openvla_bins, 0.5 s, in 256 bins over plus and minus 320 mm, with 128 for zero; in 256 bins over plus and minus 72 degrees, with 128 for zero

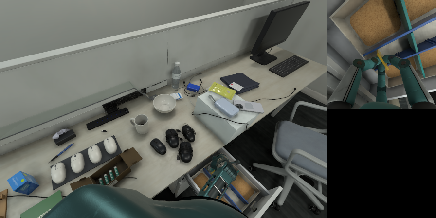R 297 359 825, -2 61 79, -42 71 -56, 1, tips 0 -8 152, 10 6 153, -6 4 152. Base. Head 41 49. Camera 1471, 0 -65 -76

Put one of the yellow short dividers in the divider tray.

127 130 132 128 128 128 0 128 128 128 128 128 128 128 128 128 128 128 128 128 128
